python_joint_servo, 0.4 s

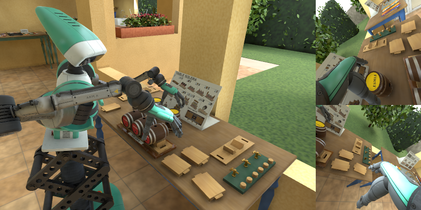R joints 73 137 -45 136 117 -57 9, 323 -402 306, 0 0 -100, 100 0 0, 96, tips 15 -12 123, 21 106 124, 4 106 125, -13 107 122, -28 104 102. L joints 59 26 -40 104 49 -80 10, 561 33 177, 7 -7 -99, -76 64 -10, 96, tips 15 17 121, 21 -108 123, 4 -112 122, -13 -112 119, -28 -109 99. Torso joints 204. Base. Camera 104 -953 712, 31 84 -44, 94 -34 2
right.servo_j([1.280, 2.390, -0.781, 2.371, 2.034, -0.989, 0.158])
right.gripper.move(0.096)
right.move_thumb(0.015, -0.012, 0.123)
right.move_index(0.021, 0.106, 0.124)
right.move_middle(0.004, 0.106, 0.125)
right.move_ring(-0.013, 0.107, 0.122)
right.move_little(-0.028, 0.104, 0.102)
left.servo_j([1.034, 0.460, -0.692, 1.819, 0.853, -1.394, 0.174])
left.gripper.move(0.096)
left.move_thumb(0.015, 0.017, 0.121)
left.move_index(0.021, -0.108, 0.123)
left.move_middle(0.004, -0.112, 0.122)
left.move_ring(-0.013, -0.112, 0.119)
left.move_little(-0.028, -0.109, 0.099)
torso.move(0.204)
base.move(0.000, 0.000, 0.000)

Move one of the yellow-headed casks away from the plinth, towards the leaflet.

left.servo_j([1.008, 0.474, -0.699, 1.798, 0.822, -1.363, 0.176])
left.move_thumb(0.015, 0.018, 0.121)
left.move_index(0.021, -0.111, 0.121)
left.move_little(-0.028, -0.110, 0.099)
base.move(0.000, 0.000, -0.001)
